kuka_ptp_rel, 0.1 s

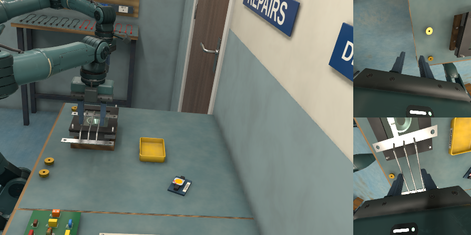R joints 107 48 -103 105 -79 87 -28, 450 -209 130, -1 0 -100, 99 -11 -1, 47. L joints 106 38 -101 95 103 -87 -154, 484 167 141, 0 -1 -100, -49 -87 1, 36. Torso joints 314. Base. Camera 456 -1119 623, 23 86 -45, 97 -19 13

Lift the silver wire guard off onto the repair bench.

R: PTP_REL {A1 -0.89, A2 3.37, A3 -0.50, A4 0.55, A5 -1.49, A6 -0.38, A7 -2.70}
R: GRIP(41.3)
